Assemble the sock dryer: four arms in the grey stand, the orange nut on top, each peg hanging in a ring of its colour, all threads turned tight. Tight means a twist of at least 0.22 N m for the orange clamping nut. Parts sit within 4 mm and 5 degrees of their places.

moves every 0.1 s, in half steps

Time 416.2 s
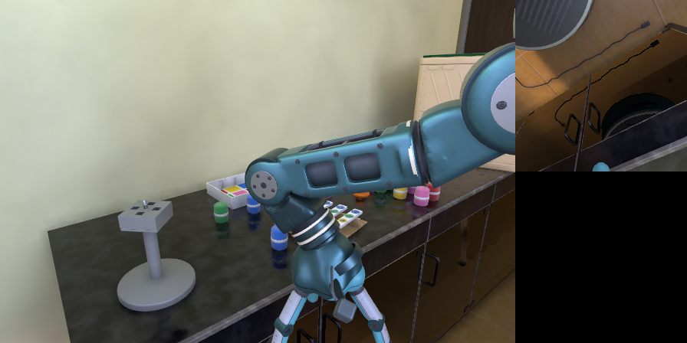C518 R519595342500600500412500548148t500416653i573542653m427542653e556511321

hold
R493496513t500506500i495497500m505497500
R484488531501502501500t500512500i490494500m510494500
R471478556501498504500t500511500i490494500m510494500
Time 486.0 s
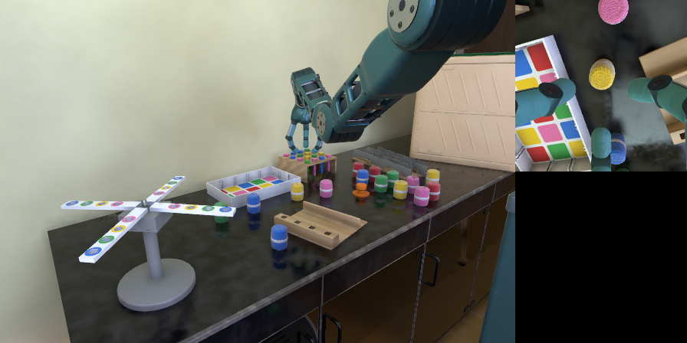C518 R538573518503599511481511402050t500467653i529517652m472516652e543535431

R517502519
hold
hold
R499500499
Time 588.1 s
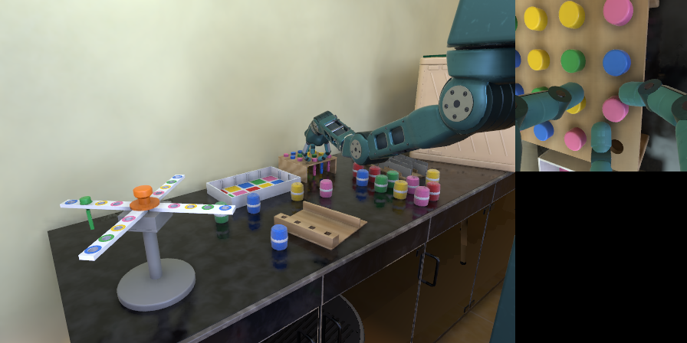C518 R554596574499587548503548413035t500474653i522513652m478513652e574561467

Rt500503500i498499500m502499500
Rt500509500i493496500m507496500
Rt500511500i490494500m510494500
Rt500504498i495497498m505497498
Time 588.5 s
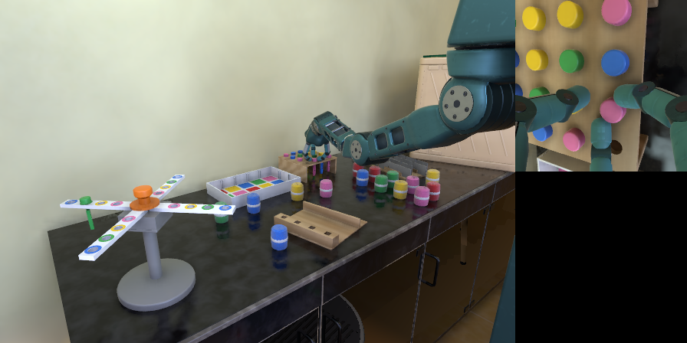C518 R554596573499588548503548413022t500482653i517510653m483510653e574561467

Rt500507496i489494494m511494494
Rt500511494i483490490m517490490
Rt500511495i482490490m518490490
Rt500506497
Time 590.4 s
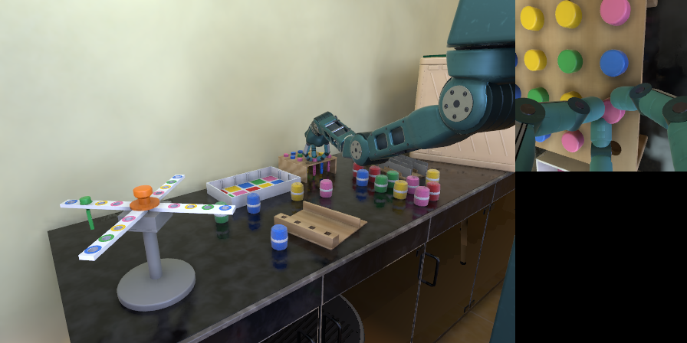C518 R554597573499588548503548412011t500494646i516509651m485509651e574561467

hold
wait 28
R503500489
R508500477
R511502469
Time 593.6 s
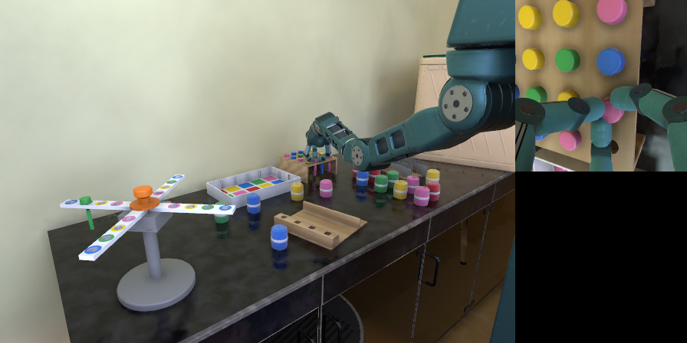C518 R555597570498588548503548413011t500494646i516509651m485509651e574565465

R511500469
R511500472
R511502474
R508502477
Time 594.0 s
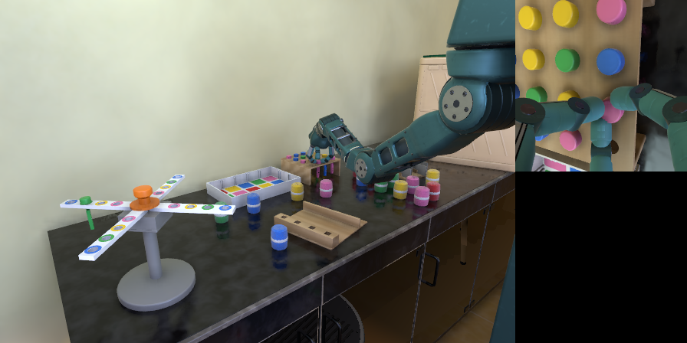C518 R557597565498587548503549413011t500494646i516509651m485509651e576572461

R505500483
hold
hold
hold
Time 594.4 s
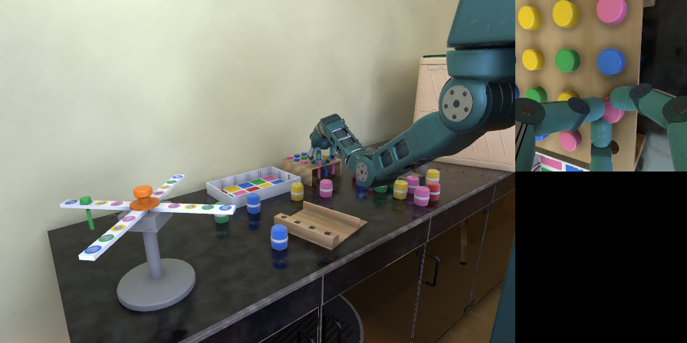C518 R557597563499588548503548412011t500494646i516509651m485509651e576574459

R500498503
R499496504
R500494503
R500492500
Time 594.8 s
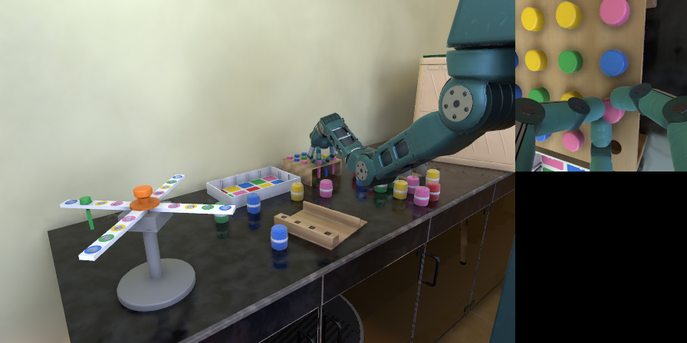C518 R557596564499588548503548412011t500494646i516509651m485509651e576574460

R500488500
R500488500
R500488500
R500486500
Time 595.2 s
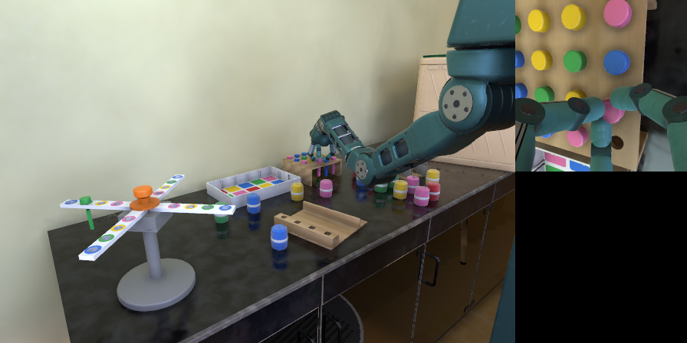C518 R557594563499588548503548412011t500494646i516509651m485509651e576573460

R500474500
R500462500
R500452500
R500452500
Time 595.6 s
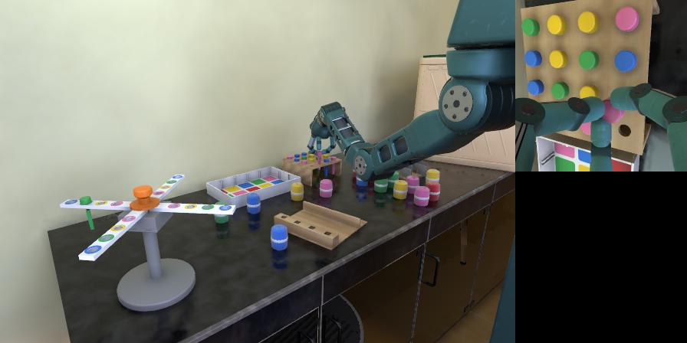C518 R557586563499588548503548412011t500494646i516509651m485509651e576571462

R500468500
hold
hold
hold
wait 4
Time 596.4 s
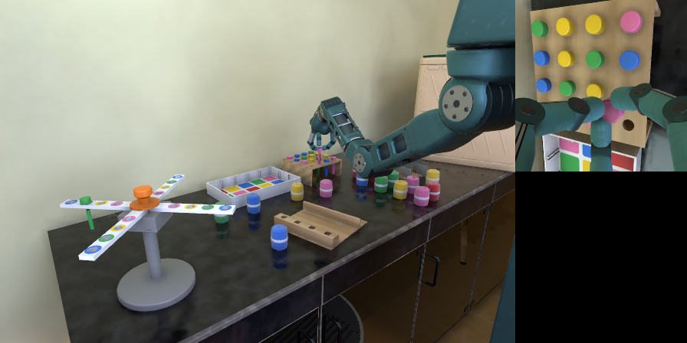C518 R557583563499588548503548412011t500494646i516509651m485509651e575569463

R500480500
R497458497
R484442488500498500500
R466442472500494500500
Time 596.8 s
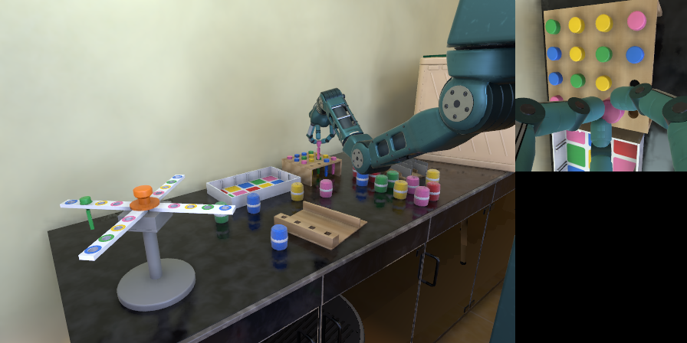C518 R555574562498588548504548412011t500494646i516509651m485509651e574566464

R438448452500490500500
R417458434500486500500
R404466424500484500500
R404472424500482500500
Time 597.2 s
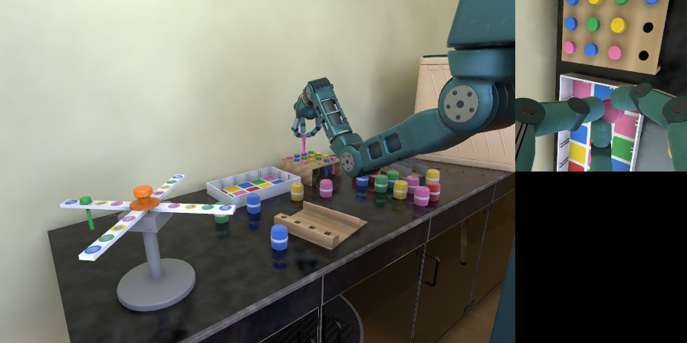C518 R537566548493587548513549414011t500494646i516509651m485509651e566567461

R405474422500482500500
R405476420499482499500
R405476420499482499500
R407476418499482501500
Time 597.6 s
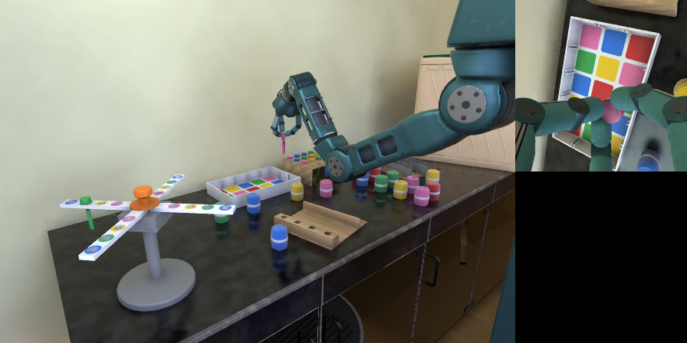C518 R516561532487587547524549416011t500494646i516509651m485509651e555567455

R408476417499482501500
R409476415500482500500
R411476414500482500500
R412478412500482500500
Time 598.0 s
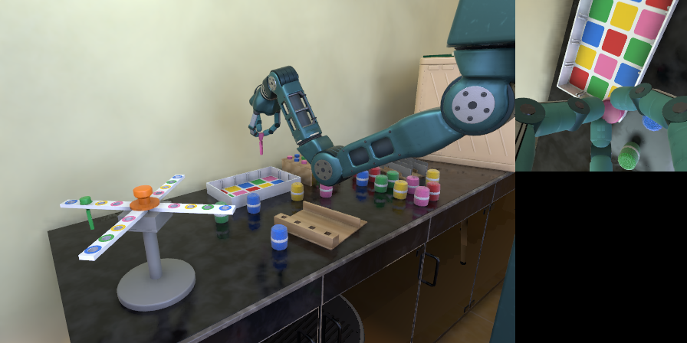C518 R497556515481587545535549420011t500494646i516509651m485509651e544566447

R414476411500482500500
R416478408497480500500
R421478407497480500500
R422478405500482500500
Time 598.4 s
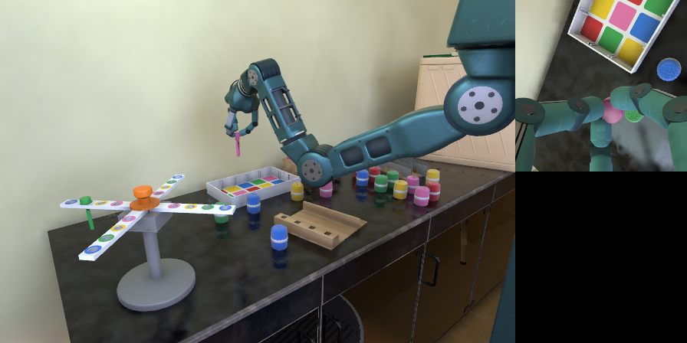C518 R479551495475588541546548425011t500494646i516509651m485509651e534563438

R423478404500482500500
R423478401500480500500
R427476399500480500500
R430478399499482501500
